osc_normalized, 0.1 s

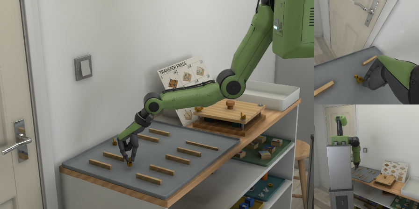R 598 -177 40, -7 13 -99, 97 -24 -10, 0, tips 15 40 125, 17 55 125, 7 44 67, -10 41 60. Base. Camera 631 1408 766, -8 -95 -31, -100 9 -2

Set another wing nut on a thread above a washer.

[0.003, 0.001, 0.049, 0.000, 0.000, 0.000, 1.00, 0.000, 0.000, 0.000, 0.000, 0.000, 0.000, 0.000, 0.000, 0.000, 0.000, 0.000, 0.000, 0.000, 0.000, 0.000]
